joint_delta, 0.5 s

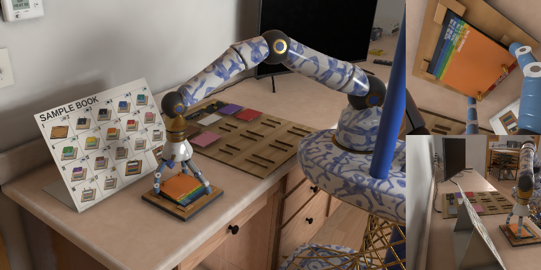R joints -43 58 20 65 -18 61 62, 408 475 806, -3 -1 -100, 100 1 -3, 142, tips 0 -112 126, 62 32 150, -64 33 150. Torso joints 479. Base. Camera -312 1235 1492, 57 -69 -45, -77 -64 1

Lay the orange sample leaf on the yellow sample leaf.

R500501500499500500500500t500500500i504504500m497503500 B500500500
